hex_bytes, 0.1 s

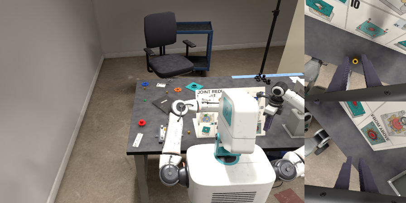R 599 869 922, 0 100 0, 72 0 70, 18. L 378 968 922, 0 100 0, 87 0 49, 30. Base. Camera 990, -3 57 82, 100 6 0

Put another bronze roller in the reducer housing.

800800800800800800DC9800800800800800800FF3800800800
